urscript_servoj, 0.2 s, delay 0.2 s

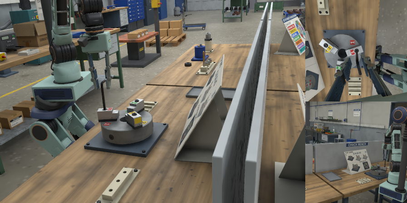R joints 47 19 -4 94 2 67 -144, 341 -372 230, 1 0 -100, -100 -5 -1, 33. Torso joints 327. Base. Camera 702 -1385 540, -16 92 -35, 99 14 -7
servoj([0.8211, 0.3233, -0.0705, 1.6422, 0.0291, 1.1681, -2.5163])
rq_move(194)
set_torso([0.327])
set_base([0.000, 0.000, 0.0000])

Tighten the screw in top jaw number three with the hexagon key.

servoj([0.8239, 0.3308, -0.0707, 1.6656, 0.0303, 1.1355, -2.5199])
